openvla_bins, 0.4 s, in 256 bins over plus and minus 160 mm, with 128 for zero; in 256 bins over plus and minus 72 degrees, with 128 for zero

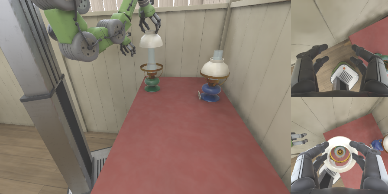R 39 -420 890, 30 55 78, 85 22 -48, 51, tips 19 -34 147, 18 33 146, -18 39 147, -18 -39 147. L -129 -358 1172, 29 63 72, 79 26 -55, 59, tips 19 38 146, 18 -38 146, -18 -37 146, -18 38 146. Base. Camera 1277, -5 -87 -49

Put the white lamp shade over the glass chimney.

128 148 137 128 128 128 105 128 128 128 128 128 128 128 126 126 128 130 127 128 128 128 128 128 128 120 128 128 128 128 128 128 128 128 128 128 128 128 128 128 128
